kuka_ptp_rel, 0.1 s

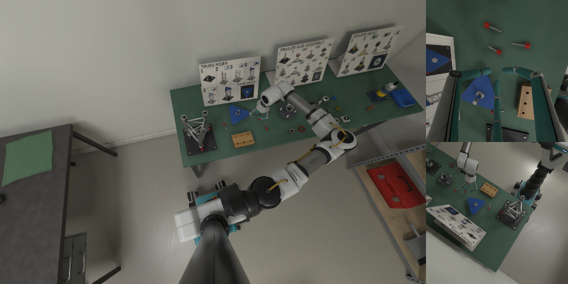R joints 87 82 -93 97 -100 74 49, 501 -485 903, 18 -8 -98, -83 53 -20, 29, tips 0 -21 200, 18 10 199, -18 11 200. Torso joints 368. Base. Camera 52 -28 1867, 34 -11 -93, -31 -95 -1

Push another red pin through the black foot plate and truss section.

PTP_REL {A1 0.85, A2 -2.53, A3 -1.63, A4 -7.55, A5 2.90, A6 1.53, A7 -6.80}
GRIP(28.6)
SET_torso({t1 -1.0})
